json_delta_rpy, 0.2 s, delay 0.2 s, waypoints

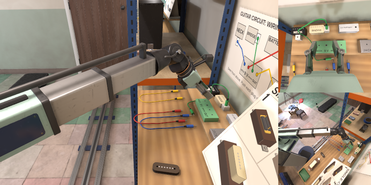R 263 -858 99, -21 -67 -71, -94 34 -5, 48. Base. Camera -258 -369 510, 79 -30 -53, -36 -93 -1

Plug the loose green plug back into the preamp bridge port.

{"arm": {"position": {"x": 5.2, "y": 40.9, "z": 10.0}, "rotation": {"roll": 5.2, "pitch": -0.5, "yaw": 0.5}, "grip": 0.56}, "base": {"forward": 0.0, "left": -0.1, "turn_left": 0.0}}
